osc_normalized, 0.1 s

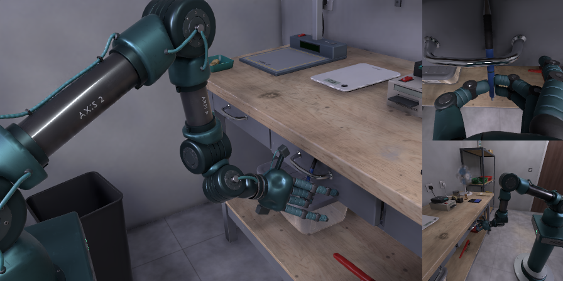R 682 123 701, 91 5 -42, 4 -100 -2, 4, tips 0 -13 130, 35 78 145, 12 9 132, -12 9 132, -35 77 145. Camera 176 -582 1280, 32 84 -44, 91 -40 -11

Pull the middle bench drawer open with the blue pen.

[-0.006, 0.002, -0.003, 0.000, 0.000, 0.000, 1.00, 0.000, 0.000, 0.000, 0.000, 0.000, 0.000, 0.000, 0.000, 0.000, 0.000, 0.000, 0.000, 0.000, 0.000, 0.000]
